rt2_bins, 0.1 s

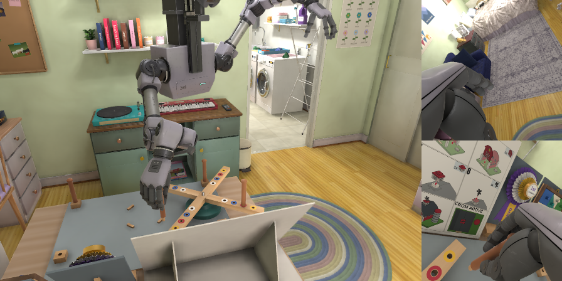R 620 -497 147, 3 -6 -100, 59 -80 6, 10, tips 15 34 124, 22 60 125, 5 58 126, -11 53 122, -30 54 109. L 499 402 568, 0 0 -100, -100 0 0, 96, tips 15 12 123, 26 -105 124, 5 -106 125, -16 -106 122, -40 -102 103. Base. Camera 1276 -794 678, -73 54 -42, 61 79 -3

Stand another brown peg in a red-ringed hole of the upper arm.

0 133 141 128 128 128 128 255 128 128 128 128 128 128 128 128 128 128 128 128 128 128 128 128 128 128 128 128 128 0 128 128 128 128 128 128 128 128 128 128 128 128 128 128 128 128 128 128
